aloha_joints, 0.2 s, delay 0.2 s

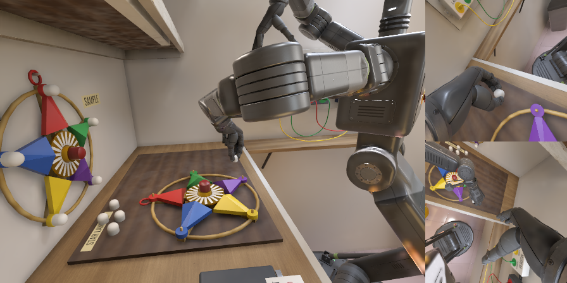R joints 125 -10 -70 76 -72 104 -119, 271 155 1271, -33 -24 -91, 78 48 -41, 96, tips 15 -12 123, 21 106 124, 4 106 125, -13 107 122, -28 104 102. L joints 72 88 -84 119 113 -53 -55, 324 309 932, 0 0 -100, -28 96 0, 17, tips 16 -29 125, 24 -60 125, 6 -61 126, -10 -40 59, -21 -40 54. Torso joints 321. Base. Camera -117 823 1211, 69 -65 -31, -69 -72 -4
[1.252, 1.537, -1.470, 2.081, 1.965, -0.924, -0.961, 0.17, 0.016, -0.029, 0.125, 0.024, -0.060, 0.125, 0.006, -0.061, 0.126, -0.010, -0.040, 0.059, -0.021, -0.040, 0.054, 2.185, -0.172, -1.221, 1.322, -1.257, 1.816, -2.085, 1.00, 0.015, -0.012, 0.123, 0.021, 0.106, 0.124, 0.004, 0.106, 0.125, -0.013, 0.107, 0.122, -0.028, 0.104, 0.102, 0.321, 0.000, 0.000, 0.000]

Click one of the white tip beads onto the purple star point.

[1.199, 1.874, -1.506, 2.292, 1.894, -0.730, -0.756, 0.02, 0.016, -0.043, 0.121, 0.023, -0.055, 0.124, 0.006, -0.054, 0.123, -0.010, -0.041, 0.057, -0.021, -0.040, 0.052, 2.185, -0.172, -1.222, 1.322, -1.258, 1.816, -2.085, 1.00, 0.015, -0.012, 0.123, 0.021, 0.106, 0.124, 0.004, 0.106, 0.125, -0.013, 0.107, 0.122, -0.028, 0.104, 0.102, 0.321, 0.000, 0.000, 0.000]
